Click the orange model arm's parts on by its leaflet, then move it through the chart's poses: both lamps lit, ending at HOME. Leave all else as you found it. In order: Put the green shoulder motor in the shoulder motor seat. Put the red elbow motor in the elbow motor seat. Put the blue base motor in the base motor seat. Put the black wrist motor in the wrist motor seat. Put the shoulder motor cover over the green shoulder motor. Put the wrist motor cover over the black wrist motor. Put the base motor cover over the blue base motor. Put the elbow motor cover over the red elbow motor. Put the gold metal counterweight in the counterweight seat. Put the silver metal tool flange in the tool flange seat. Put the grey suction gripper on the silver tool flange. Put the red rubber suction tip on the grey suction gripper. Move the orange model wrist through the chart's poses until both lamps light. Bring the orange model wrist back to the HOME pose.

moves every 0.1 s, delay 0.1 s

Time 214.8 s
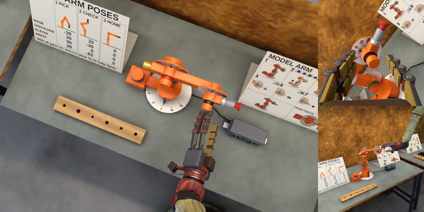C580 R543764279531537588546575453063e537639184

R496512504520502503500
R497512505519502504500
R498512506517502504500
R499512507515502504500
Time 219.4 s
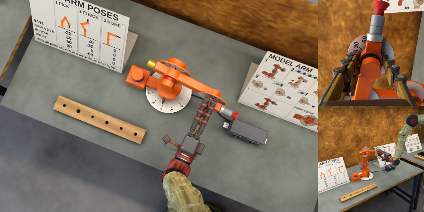C580 R545783296544500590505600498045e526682206

R498519485509507516500
R498519486509506516500
R497518487510506516500
R496519487510506516500
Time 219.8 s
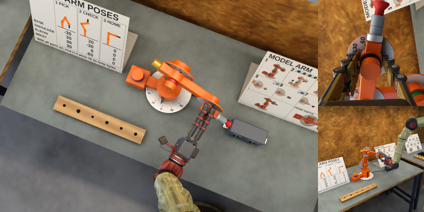C580 R543790292552500586481598511045e521689206

R495518487510507515500
R494519488511507515500
R494518489511506515500
R493518489511506515500
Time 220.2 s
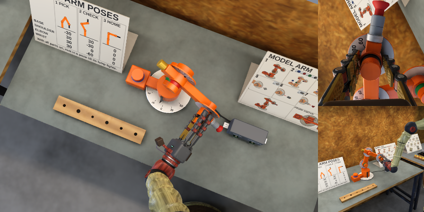C580 R541796289559500581462588528045e516697205

R493518490511506515500
R492518491512506515500
R491517492512506515500
R490517493512506514500
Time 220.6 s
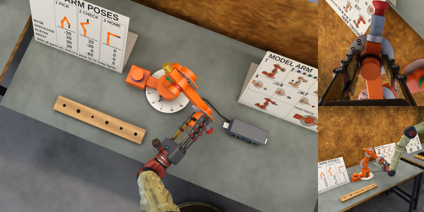C580 R537803287566499575448572546045e511705204

R490517494512506514500
R489517494513506514500
R489515495513505514500
R489514496513505513500
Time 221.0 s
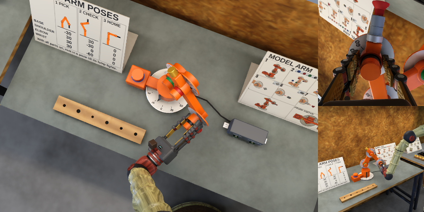C580 R533809286573499569441551563045e507714203

R490513497512504512500
R491512497510504510500
R493509497508503508500
R494507497506502507500
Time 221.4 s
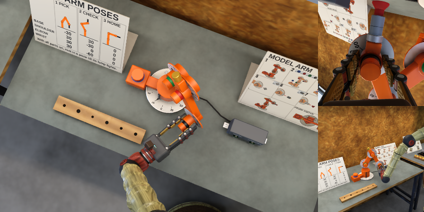C580 R529814286578499563440529574045e504722202

R496505497504501505500
R497503497502500503500
R499502497
hold
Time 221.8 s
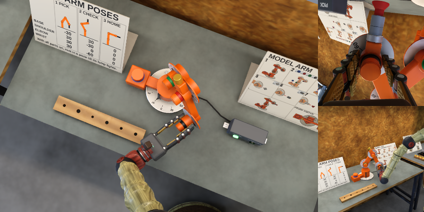C580 R527816286579499561441521578045e503725202

hold
R501499497497498499500
R503497497494497497500
R506494497491495494500
R509491498490494492500
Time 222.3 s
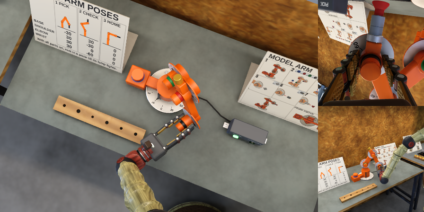C580 R527816286579500561440524577045e503724202

R511487499489493490500
R511483500488493488500
R511481503487493487500
R510480504487493486500
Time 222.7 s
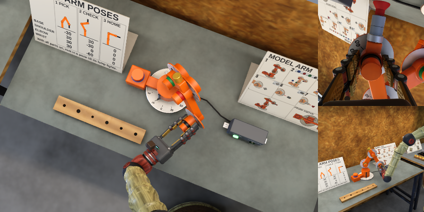C580 R531814285574501568439544566045e506717202

R509481506488493486500
R509481506488493485500
R509481507489493485500
R508480507489493484500
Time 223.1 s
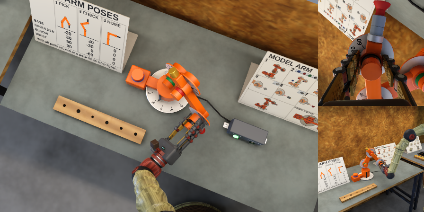C580 R536808286567502574443566549045e510709204

R507480508489493484500
R507480509490493484500
R507480509491493484500
R506480510491493483500
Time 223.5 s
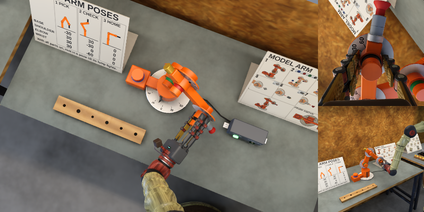C580 R539803289560502580455584531045e514702205

R505480510491493483500
R505480511492493482500
R505480511492493482500
R504479511493493482500
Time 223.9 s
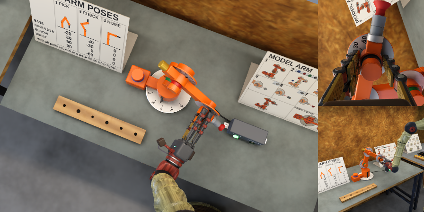C580 R542798291552502586473595514045e520695206

R503479512493494482500
R502479512494494482500
R502479513494493482500
R501480513495493482500
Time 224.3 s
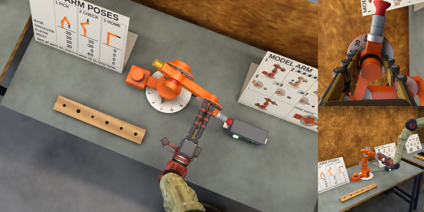C580 R544792295544503590496600499045e525689207

R500480513496493482500
R499480512496493481500
R498479513496493480500
R498480513497493481500
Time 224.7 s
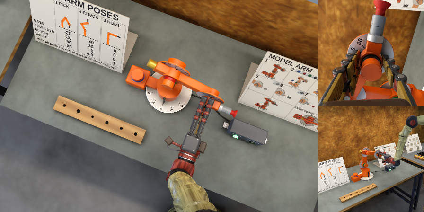C580 R545787299535503594521597489045e530684208

R497479513498492481500
R497480512498492481500
R495480513499492480500
R495481512499492480500
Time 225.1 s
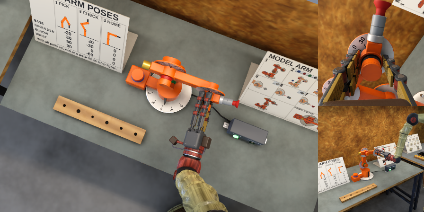C580 R544781302527503596546587484045e534678208

R494481512499492481500
R493481511499492481500
R492481511500492480500
R492482511501491480500
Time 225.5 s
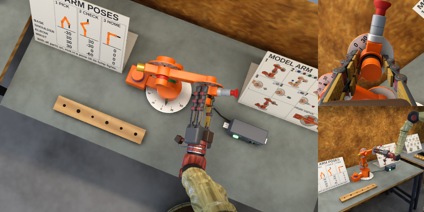C580 R543776306518503598569571485045e538674208

R491482510501491481500
R490483509501491481500
R489483509501491480500
R489484508501491480500
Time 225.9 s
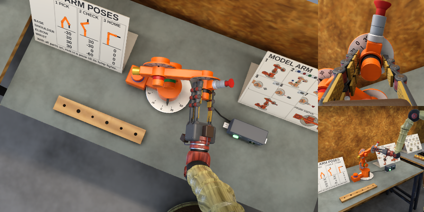C580 R540772309509502600586550491045e542671208

R489484508502491480500
R488485507502491481500
R487485506503490481500
R487485506503491481500
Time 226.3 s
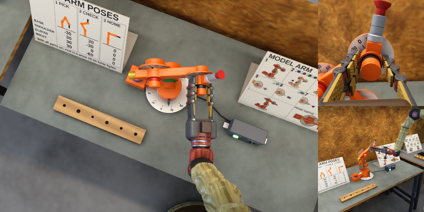C580 R537767312500502600597524500045e544668207

R487486505503491481500
R487487504503491481500
R488489503503491483500
R489490503503492486500
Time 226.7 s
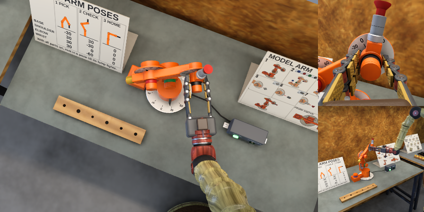C580 R533764314491501600600498509045e546665207

R490491502503493489500
R491492501503494491500
R494494501502495494500
R496495501
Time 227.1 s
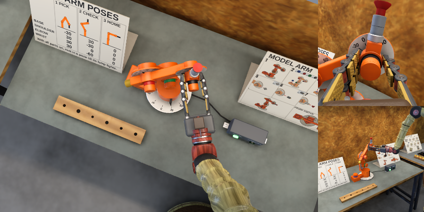C580 R530762314486500599597482514045e547664206

hold
hold
R498496500500498502500
R500496500500499505500
R503497500499500509500
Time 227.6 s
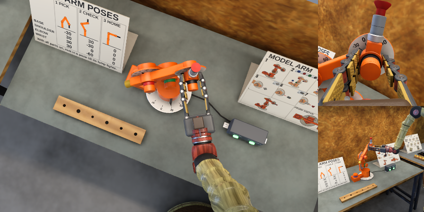C580 R529762314485500599597481515045e547664206

R505498499499502512500
R509499498499505515500
R512500497499507517500
R515502495499509518500
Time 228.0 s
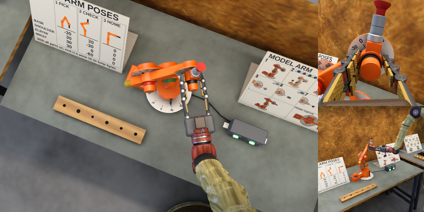C580 R530762314486500599599498514045e547665206

R517502493499510519500
R517503492499511519500
R516503490499511519500
R515502489500510519500
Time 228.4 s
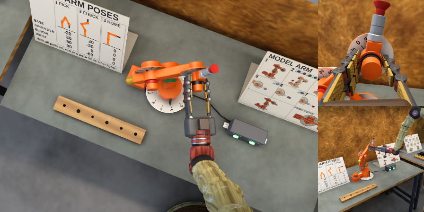C580 R534764313496500600597524504045e545666206

R514502489500510519500
R514503488501509519500
R515503487502509519500e489509505
R514503486503509519500e489509505
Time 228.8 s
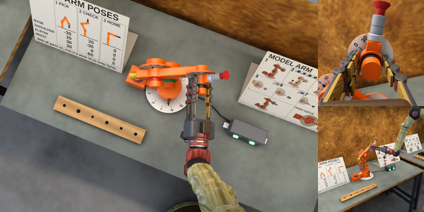C580 R537766311506500600588548494045e543667206

R513503486503509519500e489509504
R513504485504509519500
R513504484504509519500
R512504484505508518500
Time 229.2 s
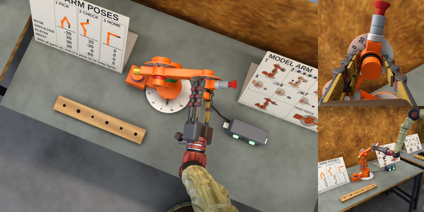C580 R541769308517501599571569487045e539668206

R511504484505508518500
R511504483506509518500
R510505483506509518500
R510505483506508517500
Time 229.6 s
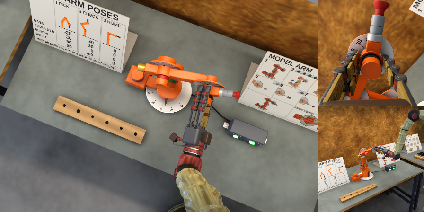C580 R543772304526501596550586486045e536670205

R510505483506508516500
R509504484506507514500
R508503485506507512500
R508502487505506509500
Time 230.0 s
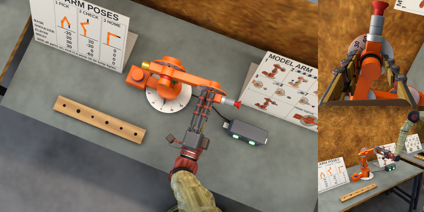C580 R544774300534501594529595489045e533673204

R507501488504505507500
hold
hold
R506498493
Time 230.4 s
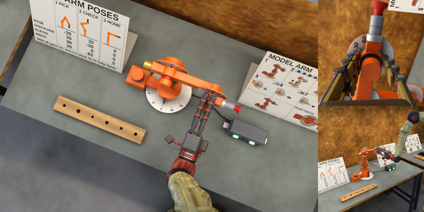C580 R545776299536501593521597491045e531674204

hold
R506498493501503500525
R504497495501502500500
R502497498500501500500
hold
R498498498
